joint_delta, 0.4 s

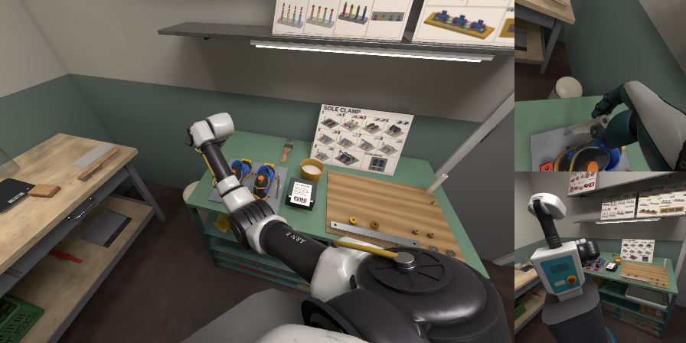R joints 47 -5 68 -3 -78 -2, 667 -180 198, 0 0 -100, 100 8 0, 11, tips 14 33 124, 23 57 125, 7 61 124, -10 43 56, -22 42 51. Torso joints 455. Base. Head -30 45. Camera 64 -43 710, 61 -35 -71, -50 -87 0

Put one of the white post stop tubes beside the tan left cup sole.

R498501495501507500489t502513496i500495498m500493497r500500500l500500500 B500500500 E501500
